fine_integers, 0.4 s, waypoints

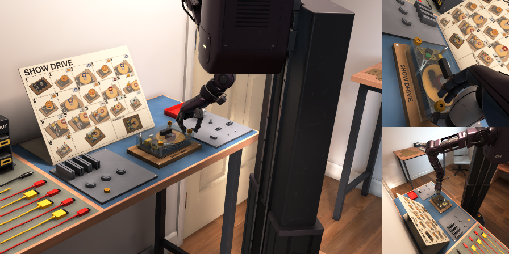R 61 -430 75, 1 -1 -100, 98 -20 1, 23, tips 13 21 105, 20 56 105, 5 56 105, -9 35 50, -18 34 45. Base. Camera 320 1025 754, -16 -90 -41, -99 15 6
6052,-43049,7469,24248,19841,15,2264,1273,2109,10452,1988,5650,10527,477,5616,10477,-855,3526,5033,-1831,3441,4533,0,0,0

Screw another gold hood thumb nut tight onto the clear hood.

6057,-42954,7548,11869,29057,11,2086,1278,2230,10453,1954,5633,10561,477,5608,10489,-853,3525,5366,-1734,3220,4886,2,-9,1
